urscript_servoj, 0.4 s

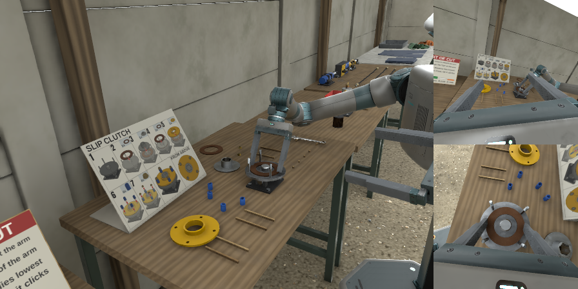R joints 64 23 -54 108 -113 92 10, 620 2 77, 23 41 -88, 88 -48 1, 103. L joints 6 47 61 126 -68 83 8, 424 457 332, 76 -65 -7, -58 -72 38, 128. Torso joints 633. Base. Camera 646 1095 628, 13 -91 -39, -99 -11 -5
servoj([1.1182, 0.3955, -0.9452, 1.8919, -1.9805, 1.6140, 0.1795]) # right
rq_move(50) # right
servoj([0.0999, 0.8119, 1.0634, 2.1941, -1.1912, 1.4488, 0.1376]) # left
rq_move(0) # left
set_torso([0.633])
set_base([0.000, 0.000, 0.0000])

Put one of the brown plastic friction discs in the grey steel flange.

servoj([1.1170, 0.3953, -0.9462, 1.8904, -1.9804, 1.6130, 0.1789]) # right
rq_move(12) # right
set_base([0.000, 0.000, 0.0002])
